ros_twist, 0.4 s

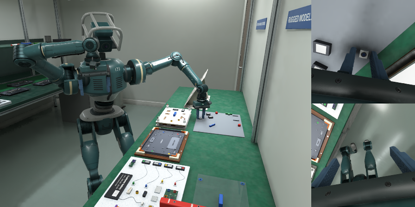R 392 -141 344, 0 0 -100, 0 -100 0, 110. L 260 614 22, 0 1 -100, -27 -96 -1, 31. Base. Camera 1384 -361 616, -83 45 -32, 48 88 0

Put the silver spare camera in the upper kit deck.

right_twist: {linear: {x: 0.000, y: 0.000, z: 0.000}, angular: {x: 0.00, y: 0.00, z: 0.00}}
right_gripper: {position: 0.110}
left_twist: {linear: {x: 0.000, y: -0.002, z: 0.000}, angular: {x: 0.00, y: 0.00, z: 0.00}}
left_gripper: {position: 0.000}
cmd_vel: {linear: {x: 0.000, y: 0.000}, angular: {z: 0.000}}
